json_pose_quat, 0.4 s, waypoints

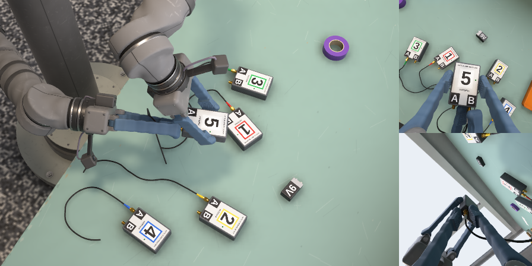R 595 -60 167, 77 64 -8, -42 41 -81, 16. L 632 -9 174, 33 27 -91, 63 -77 0, 53. Camera 952 -343 1081, -31 31 -90, 69 72 1
{"right": {"position": [0.595, -0.060, 0.167], "rotation": [0.672, -0.537, 0.502, -0.085], "gripper": 0.016}, "left": {"position": [0.632, -0.009, 0.174], "rotation": [0.073, -0.919, -0.329, -0.204], "gripper": 0.053}}

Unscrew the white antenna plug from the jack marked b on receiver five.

{"right": {"position": [0.594, -0.060, 0.168], "rotation": [0.672, -0.423, 0.605, 0.056]}, "left": {"position": [0.633, -0.008, 0.174], "rotation": [0.071, -0.920, -0.326, -0.205], "gripper": 0.044}}
